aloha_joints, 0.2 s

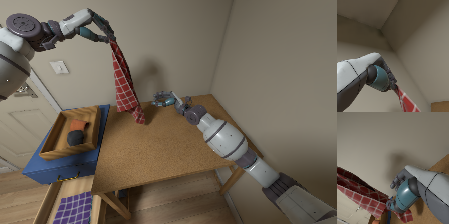R joints 39 35 -29 107 45 -24 83, 762 -64 1077, 28 95 -13, 96 -29 0, 42, tips 21 27 153, 30 89 155, 6 89 155. L joints 89 47 -52 89 129 -35 -47, 822 101 1387, 37 -72 -59, -26 53 -81, 0, tips 17 -48 154, 26 -61 154, 6 -62 155. Torso joints 524. Base. Head -12 41. Camera 164 -17 1507, 74 -15 -66, -20 -98 0
[1.553, 0.815, -0.913, 1.557, 2.255, -0.614, -0.818, 0.00, 0.017, -0.048, 0.154, 0.026, -0.061, 0.154, 0.006, -0.062, 0.155, 0.679, 0.605, -0.503, 1.872, 0.792, -0.412, 1.448, 0.35, 0.021, 0.027, 0.153, 0.030, 0.089, 0.155, 0.006, 0.089, 0.155, 0.524, 0.000, 0.000, 0.000, -0.201, 0.721]

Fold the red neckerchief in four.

[1.537, 0.771, -0.865, 1.491, 2.322, -0.728, -0.901, 0.00, 0.024, -0.081, 0.142, 0.029, -0.044, 0.146, 0.007, -0.054, 0.150, 0.687, 0.615, -0.513, 1.877, 0.804, -0.411, 1.448, 0.36, 0.022, 0.027, 0.153, 0.030, 0.089, 0.155, 0.006, 0.089, 0.155, 0.524, 0.000, 0.000, 0.000, -0.200, 0.721]
